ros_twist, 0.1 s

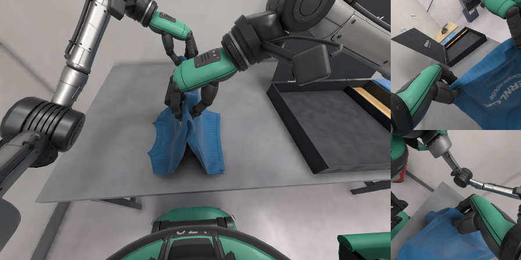R 337 1 247, 0 17 -99, -2 99 17, 4, tips 15 41 122, 20 60 125, 4 60 124, -12 57 122, -28 57 110. L 548 11 244, 0 -16 -99, -2 99 -16, 5, tips 16 -40 123, 21 -61 126, 4 -60 125, -13 -55 122, -27 -56 109. Base. Camera 145 -4 460, 58 -3 -81, -5 -100 1

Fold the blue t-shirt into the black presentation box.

right_twist: {linear: {x: 0.011, y: 0.001, z: 0.112}, angular: {x: 0.11, y: -0.03, z: 0.00}}
right_gripper: {position: 0.000}
right_thumb: {thumb_x: 0.000, thumb_y: 0.000, thumb_z: 0.000}
right_index: {index_x: 0.000, index_y: 0.000, index_z: 0.000}
right_middle: {middle_x: 0.000, middle_y: 0.000, middle_z: 0.000}
right_ring: {ring_x: 0.000, ring_y: 0.000, ring_z: 0.000}
right_little: {little_x: 0.000, little_y: 0.000, little_z: 0.000}
left_twist: {linear: {x: 0.010, y: -0.001, z: 0.112}, angular: {x: -0.11, y: -0.01, z: -0.02}}
left_gripper: {position: 0.000}
left_thumb: {thumb_x: 0.000, thumb_y: 0.000, thumb_z: 0.000}
left_index: {index_x: 0.000, index_y: 0.000, index_z: 0.000}
left_middle: {middle_x: 0.000, middle_y: 0.000, middle_z: 0.000}
left_ring: {ring_x: 0.000, ring_y: 0.000, ring_z: 0.000}
left_little: {little_x: 0.000, little_y: 0.000, little_z: 0.000}
cmd_vel: {linear: {x: 0.000, y: 0.000}, angular: {z: 0.00}}
